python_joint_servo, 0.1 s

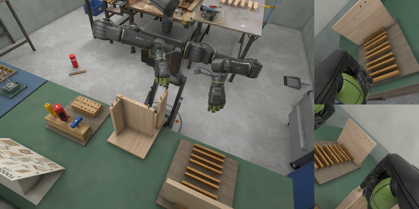R joints 118 6 -92 123 54 -72 102, 348 152 1115, 25 25 -93, 80 48 35, 0, tips 21 44 81, 18 47 124, 6 44 74, -10 40 67, -22 39 60. L joints 109 92 -82 131 74 -92 49, 362 403 1089, -3 9 -100, -96 -26 0, 0, tips 21 -44 81, 18 -47 124, 6 -43 74, -9 -40 66, -22 -39 60. Torso joints 417. Base. Camera 990 355 1778, -60 -23 -77, -42 91 6
right.servo_j([2.063, 0.104, -1.608, 2.152, 0.951, -1.263, 1.772])
right.gripper.move(0.000)
right.move_thumb(0.021, 0.044, 0.081)
right.move_index(0.018, 0.047, 0.124)
right.move_middle(0.006, 0.044, 0.074)
right.move_ring(-0.010, 0.040, 0.067)
right.move_little(-0.022, 0.039, 0.060)
left.servo_j([1.897, 1.614, -1.435, 2.291, 1.296, -1.601, 0.849])
left.gripper.move(0.000)
left.move_thumb(0.021, -0.044, 0.081)
left.move_index(0.018, -0.047, 0.124)
left.move_middle(0.006, -0.043, 0.074)
left.move_ring(-0.009, -0.040, 0.066)
left.move_little(-0.022, -0.039, 0.060)
torso.move(0.417)
base.move(0.000, 0.000, 0.000)

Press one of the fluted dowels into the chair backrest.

right.servo_j([2.110, 0.125, -1.566, 2.128, 1.034, -1.249, 1.724])
right.move_thumb(0.021, 0.045, 0.081)
right.move_index(0.018, 0.046, 0.123)
right.move_ring(-0.010, 0.040, 0.066)
right.move_little(-0.022, 0.038, 0.060)
left.servo_j([1.898, 1.611, -1.433, 2.295, 1.296, -1.605, 0.854])
left.move_index(0.018, -0.048, 0.125)
left.move_middle(0.007, -0.044, 0.074)
